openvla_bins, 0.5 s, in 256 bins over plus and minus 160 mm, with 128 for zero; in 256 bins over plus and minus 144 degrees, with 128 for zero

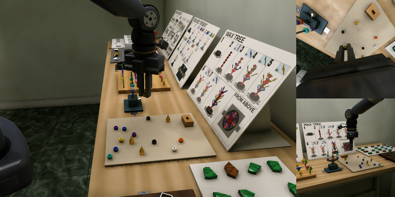R -10 -18 736, 1 91 42, 89 18 -42, 12. Base. Camera 420, -1 -90 -43

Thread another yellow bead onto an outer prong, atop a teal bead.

103 61 186 128 128 128 0 128 128 128
